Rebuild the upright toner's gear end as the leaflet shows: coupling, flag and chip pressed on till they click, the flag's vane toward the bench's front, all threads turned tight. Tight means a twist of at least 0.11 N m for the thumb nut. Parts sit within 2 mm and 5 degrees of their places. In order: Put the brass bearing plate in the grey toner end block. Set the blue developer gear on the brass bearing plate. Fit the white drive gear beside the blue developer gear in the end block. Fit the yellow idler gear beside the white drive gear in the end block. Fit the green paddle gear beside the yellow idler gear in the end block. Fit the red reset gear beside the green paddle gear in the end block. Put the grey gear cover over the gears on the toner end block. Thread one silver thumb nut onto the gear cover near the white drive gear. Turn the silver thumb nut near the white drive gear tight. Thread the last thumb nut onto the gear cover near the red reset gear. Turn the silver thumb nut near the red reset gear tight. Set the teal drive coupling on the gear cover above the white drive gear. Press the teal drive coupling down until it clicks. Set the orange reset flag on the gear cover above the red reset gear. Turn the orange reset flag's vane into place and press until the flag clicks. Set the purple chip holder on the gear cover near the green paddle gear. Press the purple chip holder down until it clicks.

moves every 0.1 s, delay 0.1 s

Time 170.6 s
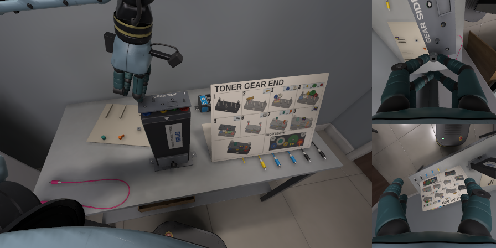C552 R581523292500600500403500525112t519434631i519566631m481566631r481434631e611504232 L470562325475597505480500402012t519513631i519485631m481494628r481506627e411515300

L504499505500559500500e486512497
L504499503501544500500t500493497i500513495m500505498r500495498e489510498
L502499501500525500500t500497499i500504498m500502499r500498499e493505498
Lt500501500i500499500m500499500r500501500
L500499499t500503500i500496500m500497500r500503500
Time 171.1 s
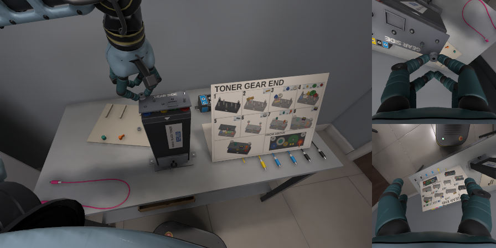C552 R581523292500600500403500525112t519434631i519566631m481566631r481434631e611504232 L472562327486597522415500448013t519514631i519485631m481494628r481507628e406519299

Lt500504500i500495500m500495500r500505500
L500499499m500496500r500504500
Lt500502500i500499500m500495501r500504501
Lt500502500m500494502r500506502
L499499499501498500500m500493502r500506502
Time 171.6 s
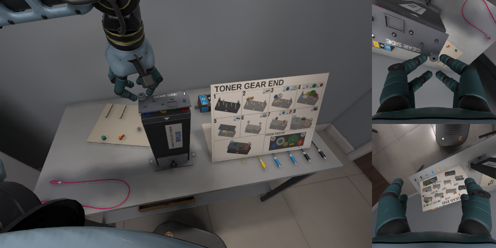C552 R581523292500600500403500525112t519434631i519566631m481566631r481434631e611504232 L472562327487597522414500450023t519518631i519480631m481488628r481512628e406519299

L499499498501490500500m500494502r500506502
L498498497500478500500
L497497495500459500500r500503501
L496496494500442500500m500498501e515488504
L496497492500431500500e516487503
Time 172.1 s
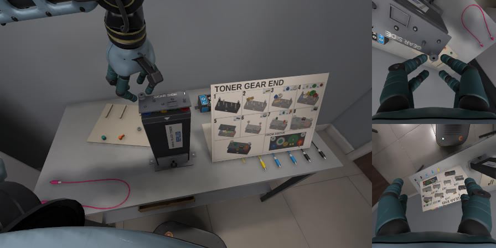C552 R581523292500600500403500525112t519434631i519566631m481566631r481434631e611504232 L472561327482597519427500432023t519520631i519480631m481482631r481518630e408518300

L496498491500427500500e513488501
L498499490501426500500e510491500
L500499490501426500500e506492498
L502500491500425500500e502494497
L504500492500425500500e498495495
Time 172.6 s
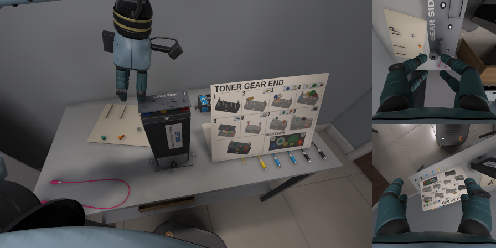C552 R581523292500600500403500525112t519434631i519566631m481566631r481434631e611504232 L470560323475597494524500403023t519520631i519480631m481480631r481519631e412513300

L506500493500425500500e494497493
L507499494500426500500e490498491
L508499496500426500500e487498488
L508499498500426500500e484501487
L508500500500426500500e480508489
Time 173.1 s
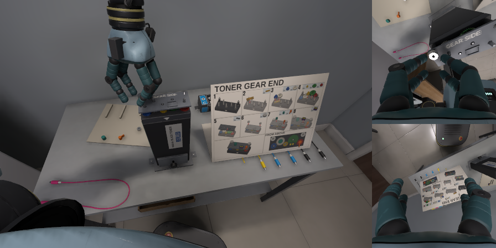C552 R581523292500600500403500525112t519434631i519566631m481566631r481434631e611504232 L474560320497597474600500490023t519520631i519480631m481480631r481519631e408511295

L507500502500426500500e477515492
L507499504500426500500e477518493
L506499505500425500500e479515491
L504500506500425500500e482514490
L503499506500426500500e485510490
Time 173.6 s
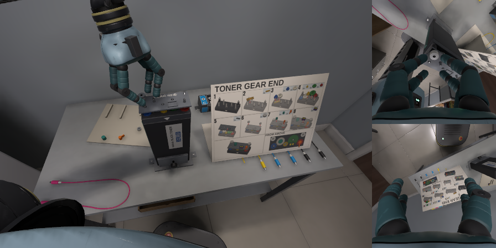C552 R581523292500600500403500525112t519434631i519566631m481566631r481434631e611504232 L478561322520597484562500578023t519520631i519480631m481480631r481519631e401516292

L501499507500426500500e489507492
L499499508500426500500e494503495
L497500507500425499500e498499497
L496500507500425499500e503495500
L494500505500425500500e508489502
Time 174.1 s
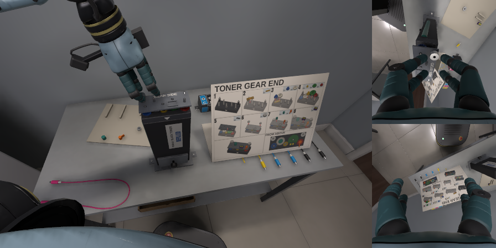C552 R581523292500600500403500525112t519434631i519566631m481566631r481434631e611504232 L478560326523597511458500591023t519520631i519480631m481480631r481519631e396519289

L493500504500428500500
L494501502501440500500
L495502501501456500500t500495500i500504500m500506499r500496500
L497502500500475500500
L498502499t500495500i500504500m500505500
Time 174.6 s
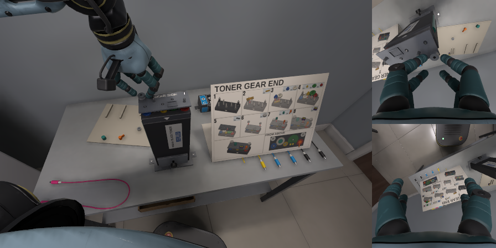C552 R581523292500600500403500525112t519434631i519566631m481566631r481434631e611504232 L475561328503597526401500512019t519517631i519482631m481483631r481518631e401513290

Lt500501500i500504500m500504500r500496500
Lt500501500i500504500r500496500
L500501499t500496498i500505498m500504498r500496498
Lt500491497i500511496m500509496r500491497
Lt500488495i500515493m500514493r500487494
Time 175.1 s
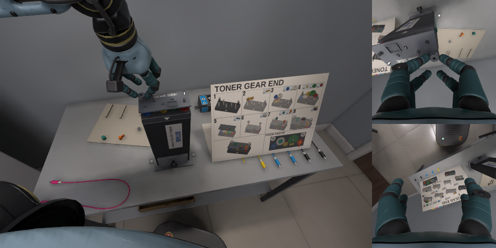C552 R581523292500600500403500525112t519434631i519566631m481566631r481434631e611504232 L475562328502597526400500507015t519516631i519485631m481488631r481513630e401513290

L500500499501501500500t500489496m500511495r500490495
L501500499501509500500i500515494r500493497
L502499498500520500500
L504499497500538500500
L506500497500554500500e487518500
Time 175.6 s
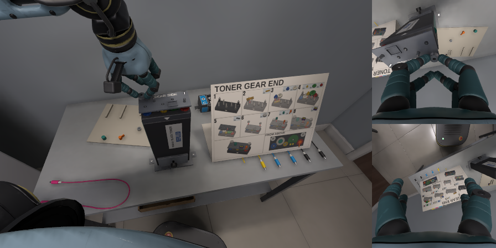C552 R581523292500600500403500525112t519434631i519566631m481566631r481434631e611504232 L475562328504597526401500516013t519514630i519486630m481495627r481507628e400514290

L506500495500564500500e488519500
L506500494500568500500e491517502
L505499492500569500500e494516505
L504500492500569500500e499511507
L502500491500569500500
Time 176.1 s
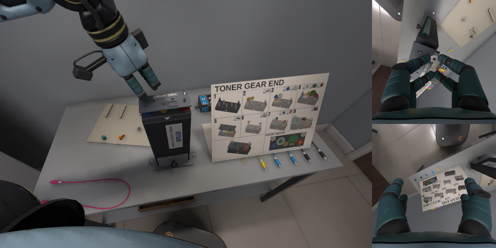C552 R581523292500600500403500525112t519434631i519566631m481566631r481434631e611504232 L478562326523597510460500592012t519515630i519486630m481495627r481507628e396522291

L501500490500569500500
L499499490500569499500
L498499491500568499500
L496500491500568500500e516499516
L495500492500569500500e518496516
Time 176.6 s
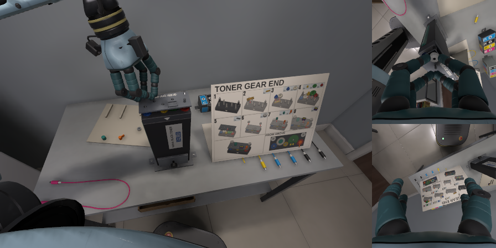C552 R581523292500600500403500525112t519434631i519566631m481566631r481434631e611504231 L478562322523597487549500587012t519515630i519486630m481495627r481507628e398525295

L494499493500569500500e520496516
L493499495500569500500e520498516
L492500497500569500500e520499515
L492500498500569500500e519499514
L492500500500569500500e517495510
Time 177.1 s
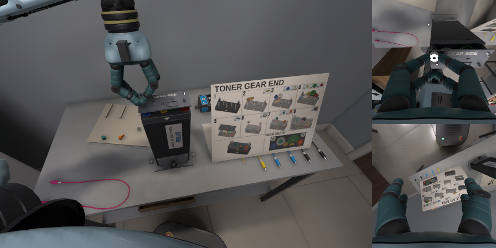C552 R581523292500600500403500525112t519434631i519566631m481566631r481434631e611504231 L474562320499597474600500494012t519514630i519486631m481495627r481507628e407523303

L493500502501569500500e515487504
L494499504501569500500e513478496
L495499504501567501500e510474491
L496499504500555501500e506481492
L498499503500540501500t500493498i500512495m500505498r500495498e503490496
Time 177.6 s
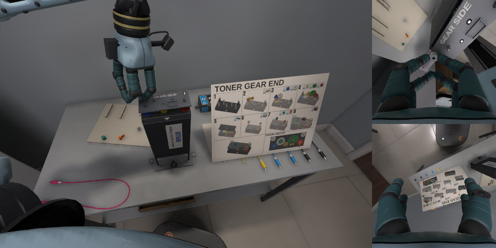C552 R581523292500600500403500525112t519434631i519566631m481566631r481434631e611504232 L471562322478597488548500412012t519513630i519485631m481495627r481507628e412516302

L499500502500523500500t500498499i500505498m500502499r500498499
L499499500t500502500i500499500m500499500r500501500
Lt500504500i500497500m500497500r500503500
Lt500504500i500497500m500496500r500504500
hold
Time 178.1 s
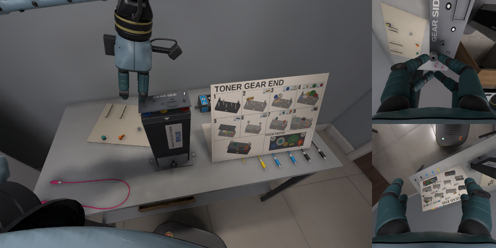C552 R581523292500600500403500525112t519434631i519566631m481566631r481434631e611504232 L470562323475597494522500402017t519515630i519483631m481493628r481508628e412516302

Lt500501500m500495501r500504501
Lt500501501m500493502r500506502
L500500499501499500500m500493503r500507503
L500499499501494500500t500501501m500494502r500506502
L500497498500488500500m500496501r500504501
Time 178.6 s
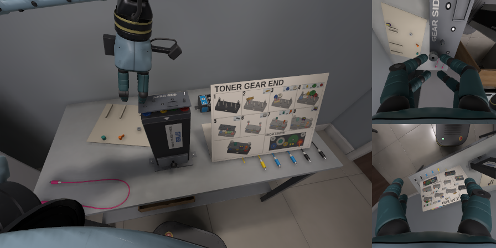C552 R581523292500600500403500525112t519434631i519566631m481566631r481434631e611504232 L470562323475597494522500402022t519518631i519481631m481485629r481515630e412515302

L500497497500483500500m500497501
L500498497500483500500
L500499497500488500500t499501500
L500500498m500499500r500501500
L500500499500498500500
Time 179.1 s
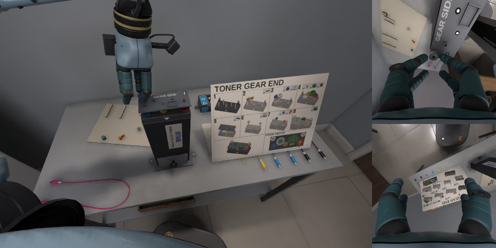C552 R581523292500600500403500525112t519434631i519566631m481566631r481434631e611504232 L471561322477597489542500409023t519519631i519481631m481481631r481519631e412515302

hold
L499500499
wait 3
Lt500495500i500506500m500505500r500496500
hold
Lt500494500i500506500r500496500
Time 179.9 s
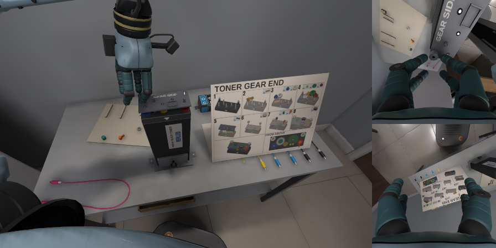C552 R581523292500600500403500525112t519434631i519566631m481566631r481434631e611504232 L471561322477597489542500409021t518519631i519482631m481481631r481519631e412515302

Lt500494499i500501499m500505500r500496500
Lt500499500i500500499r500496500
Lm500505500r500496500
Lm500505500r500496500
Lm500505500r500496500
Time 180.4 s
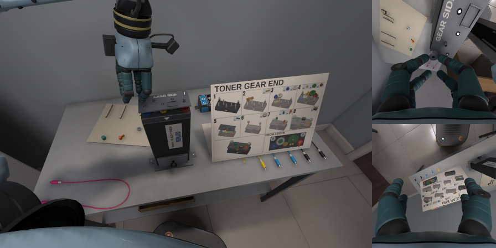C552 R581523292500600500403500525112t519434631i519566631m481566631r481434631e611504232 L471561322477597489542500409015t518514631i519483631m481488631r481513631e412515302

Lm500505500r500496500
Lm500505500r500496500
Lr500496500
Lt500499500m500501500
Lt500491496i500513495m500511494r500489494
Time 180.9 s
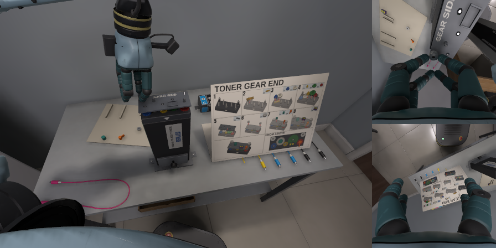C552 R581523292500600500403500525112t519434631i519566631m481566631r481434631e611504232 L471561322477597489542500409015t518514631i519483631m481494631r481508631e412515302

Lt500483492i500524489m500522486r500478487
Lt500479489i500531483m500529480r500471481
Lt501484493i500525487m500525484r500476485
Li500520489
Lt500487494i500521488m500526483r500475484
L500502499t500486493i500523487m500527482r500474483
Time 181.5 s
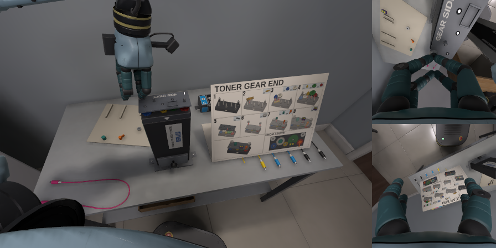C552 R581523292500600500403500525112t519434631i519566631m481566631r481434631e611504232 L471561322477597489542500409001t518507628i519491629m481496630r481506630e412515302

Li500524486m500528481r500473482
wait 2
L499502500500509500500
L499502501500517500500
L499502502500524500500e501498499
L499502502500525501500e502492496
L500502502500526501500
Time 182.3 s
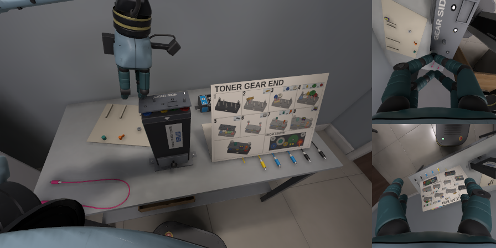C552 R581523292500600500403500525112t519434631i519566631m481566631r481434631e611504232 L470561323476597493528500404001t519507628i519490629m481496630r481506630e412515302

L500502502500526501500
L500502502499526500500
L500502502499525500500e498502499
L500502501500518500500
hold
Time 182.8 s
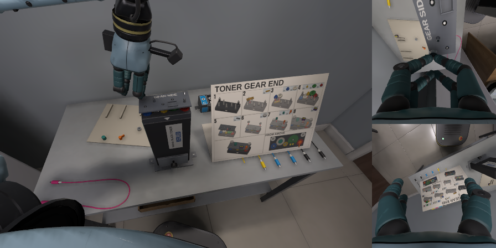C552 R581523292500600500403500525112t519434631i519566631m481566631r481434631e611504232 L470561324474597502491500400001t519507628i519490629m481496630r481506630e412515301

hold
hold
L501502500499507501500
L501502501499513501500
L501502501500518500500
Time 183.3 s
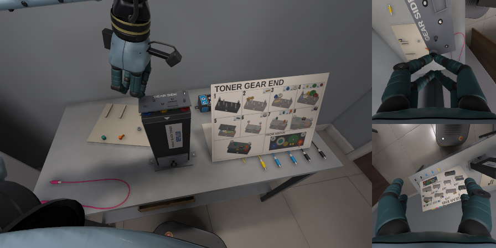C552 R581523292500600500403500525112t519434631i519566631m481566631r481434631e611504232 L470560325475597505480500402001t519507628i519490629m481496630r481506630e411514300

L501502501500519500500
L501502500500514500500
hold
hold
hold
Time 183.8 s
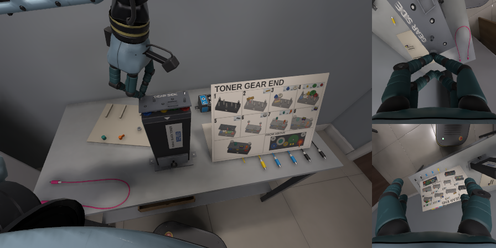C552 R581523292500600500403500525112t519434631i519566631m481566631r481434631e611504232 L470560326476597510462500407001t519507628i519490629m481496630r481506630e410515300

L500499499500500500500
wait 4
Lt500490495i500519490m500521486r500479487
Lt500501500i500505498m500503496r500496496
Lt500510502i500493501m500486500r500512500
Lt499512502i500489502m500483501r500515501
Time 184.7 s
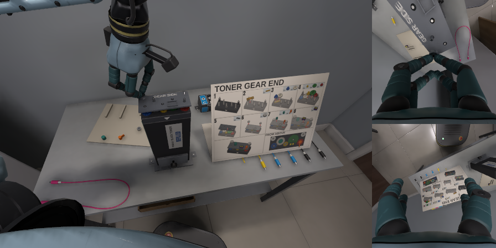C552 R581523292500600500403500525112t519434631i519566631m481566631r481434631e611504232 L470560326476597510462500407002t519508629i519491629m481495630r481507630e410515300

L500500498t499513503i500488503m500486502
Lt500506501r500507501
Lt500501501i500498501
Lt500499500m500499500
hold
L500500499500501500500m500501500r500499501
Lr500499500
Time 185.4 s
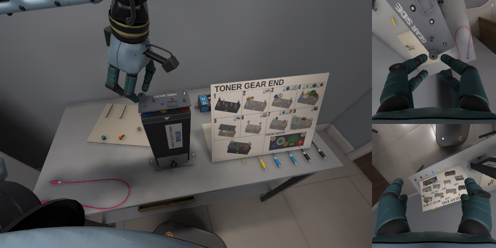C552 R581523292500600500403500525112t519434631i519566631m481566631r481434631e611504232 L470560325476597510462500408024t518520631i519480632m481480631r481520631e410515300

hold
hold
L499489500
L497479504500497500500t500501500i500499500m500499500r500502500e504489494
L491475515500482500500e507481491
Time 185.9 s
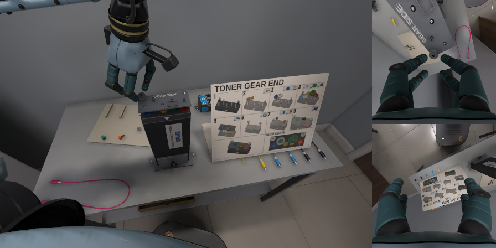C552 R581523292500600500403500525112t519434631i519566631m481566631r481434631e611504232 L470559326476597510461500408024t518520631i519480632m481480631r481519631e410515300

L485481526500465500500i500498500m500498500e509483493
L482499531500448500500t500501500e510492501
L482519530501439500500e507504508
L484539525501434501500e503511511
L486552521501433501500e499516512
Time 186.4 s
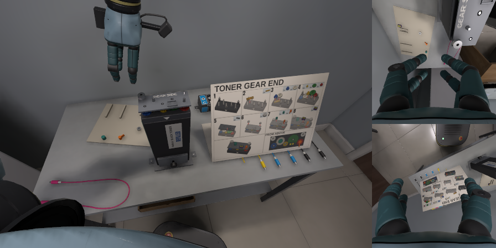C552 R581523292500600500403500525112t519434631i519566631m481566631r481434631e611504232 L464557336475597494522499402027t518521631i519478632m481479631r481521631e413511299

L488559517501432501500e496519511
L489561515501432500500
L489561514501432500500e486532509
L489561514501432500500e481538507
L488562514501432500500e477544504
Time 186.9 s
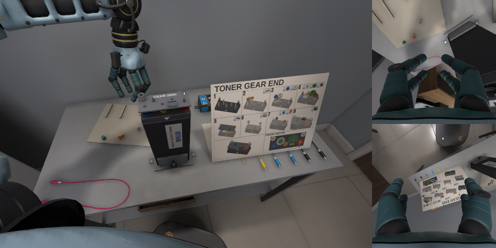C552 R581523292500600500403500525112t519434631i519566631m481566631r481434631e611504232 L460584344494596474597500476027t518521631i519478632m481478631r481521631e409523304

L489562514501432500500e477541500
L489562513501431500500e476540495
L489561513501431500500
L489561513501431500500e480532490
L490560512501433500500e483528490
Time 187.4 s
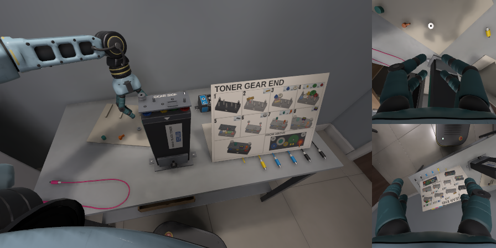C552 R581523292500600500403500525112t519434631i519566631m481566631r481434631e611504231 L456608350515597479578501562027t518521631i519478632m481478631r481521631e402536303

L492555510501442499500e487521491
L494547507502454499500e492518495
L496537503502472500500e496517498
L498529501
L499519499501496500500
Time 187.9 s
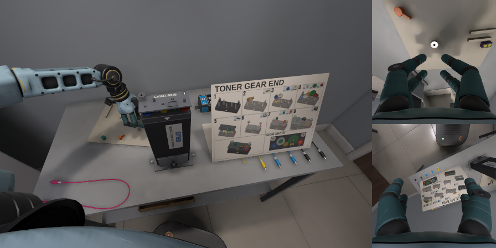C552 R581523292500600500403500525112t519434631i519566631m481566631r481434631e611504232 L453629355525597495519501598027t518521631i519478632m481478631r481521631e397546301

L500510499
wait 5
L501499499
hold
hold
L500507500
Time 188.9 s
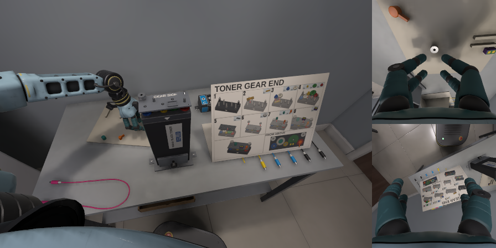C552 R581523292500600500403500525112t519434631i519566631m481566631r481434631e611504232 L453633355525597496517500598027t518521631i519478632m481478631r481521631e397548301

L500515500
L500520500
L500518500
L500512499
hold
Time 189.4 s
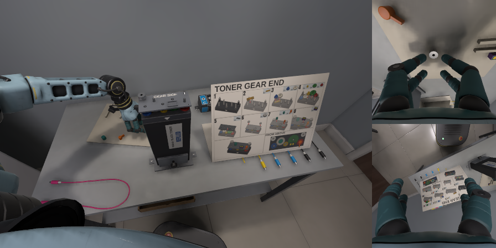C552 R581523292500600500403500525112t519434631i519566631m481566631r481434631e611504232 L453639355525597495518500598027t518521631i519478632m481478631r481521631e399550303

hold
Lt500495500i500506500m500505500r500495500
hold
Lt500494500i500506500m500505500r500495500
Lt500494500i500507499m500505500r500495500
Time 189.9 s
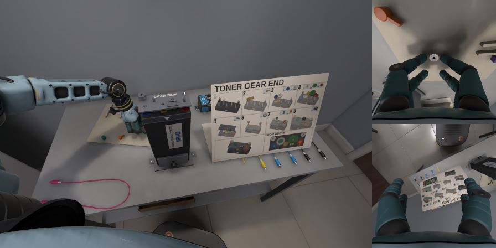C552 R581523292500600500403500525112t519434631i519566631m481566631r481434631e611504232 L453640355525597496517500598022t518518631i519480632m481481631r481518631e399550303

Lt500494500i500507499m500505500r500495500
Lt500494500i500507499m500505500r500495500
Lt500500499i500502499m500505500r500495500
Lm500505500r500495500
Lm500505500r500495500
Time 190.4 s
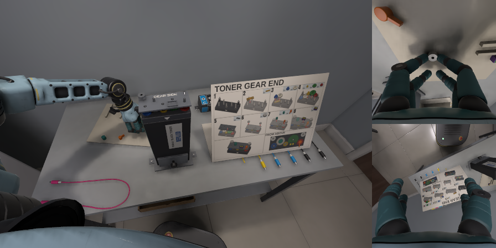C552 R581523292500600500403500525112t519434631i519566631m481566631r481434631e611504232 L453640355525597496517500598015t518513632i519482632m481488631r481511631e399550303

Lm500505500r500495500
Li500503499m500501500r500499500
Lt500496498i500508497m500505497r500495497
Lt500493498i500513496m500510495r500491495
Lt500492498i500513496m500510495r500490495
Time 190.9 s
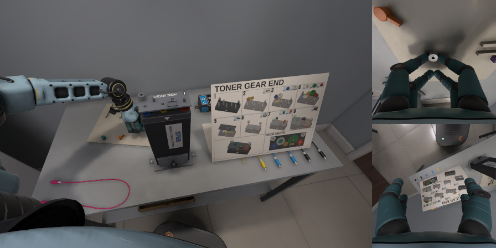C552 R581523292500600500403500525112t519434631i519566631m481566631r481434631e611504232 L453640355525597496517500598014t518513630i519483631m481493631r481506630e399550303

Lt500494499i500510497m500507497r500493497
Lt500497499i500506498m500504498r500497498
Li500505499m500502499r500498499
hold
hold
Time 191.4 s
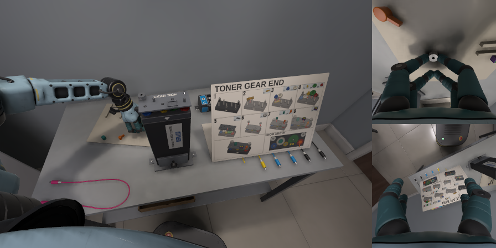C552 R581523292500600500403500525112t519434631i519566631m481566631r481434631e611504232 L453640355525597496517500598014t518513631i519484631m481493630r481507630e399550303

L500488499i500505498
L501476499500499500500
L503460498500495500500
L507449495500491500500i500506498m500504498r500497499
L513436493500483500500i500507498m500505498r500495498
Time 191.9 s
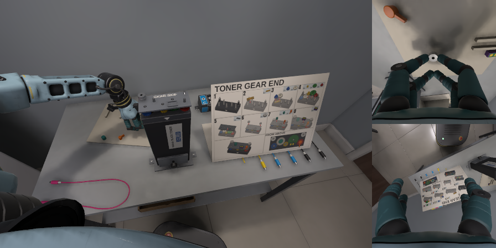C552 R581523292500600500403500525112t519434631i519566631m481566631r481434631e611504231 L454631355525597497514500599014t518513631i519483631m481493630r481507630e396547300

L518427490500476500500t500495498i500508497m500506497r500494497
L522421489499471500500t500494498i500510497m500507497r500493497e492478488
L523419488499468500500i500511496m500508496r500492496e497476492
L524418488499468500500t500493497i500512496m500509496r500491496
L524418488499468499500
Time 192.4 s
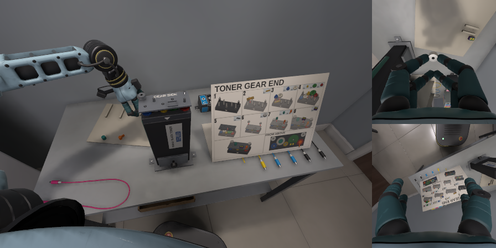C552 R581523292500600500403500525112t519434631i519566631m481566631r481434631e611504232 L461603352525597506481499598013t518513631i519484631m481494630r481506630e393540295

L524418488499468499500i500511496
L524418487499467500500
L528420485499465500500e523459507
L536426482500462500500
L550443476500463500500
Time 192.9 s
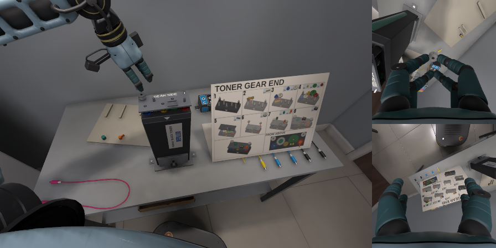C552 R581523292500600500403500525112t519434631i519566631m481566631r481434631e611504232 L471568347520597516437500578013t518513630i519484631m481494630r481506630e397528296

L563464471500465500500
L568487468500468500500
L565502470500471499500e556467510
L546513477500481499500
L526517486
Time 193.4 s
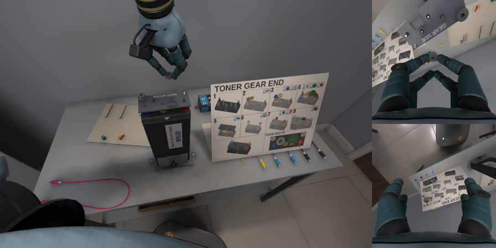C552 R581523292500600500403500525112t519434631i519566631m481566631r481434631e610504232 L495554336508597524407499536013t518513630i519484631m481494630r481506630e418510301

L509515494
L502510498
L499504499500500499500t500496499i500508497m500505498r500495498
Lt500498499i500505498m500502499r500498499
hold
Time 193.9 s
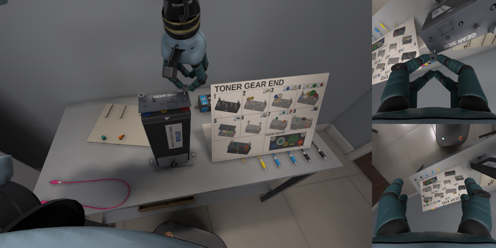C552 R581523292500600500403500525112t519434631i519566631m481566631r481434631e611504232 L502559333507597525404499529013t518513630i519484631m481494630r481506630e424508302

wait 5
L499500499
hold
hold
L498501500
L497502501
L496503501
